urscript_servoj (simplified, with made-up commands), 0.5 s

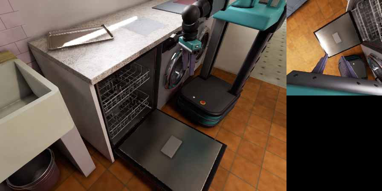R joints -4 85 121 9 -87 29, 672 83 863, -6 15 -99, -43 -89 -11, 54. Torso joints 667. Camera 1312 440 1333, -49 -54 -69, -74 67 0
servoj([-0.0666, 1.4791, 0.121, 0.1545, -1.5255, 0.5011])
rq_move(148)
set_torso([0.667])

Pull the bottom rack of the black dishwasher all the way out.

servoj([-0.0596, 1.3456, 0.117, -0.1176, -1.2448, 0.2843])
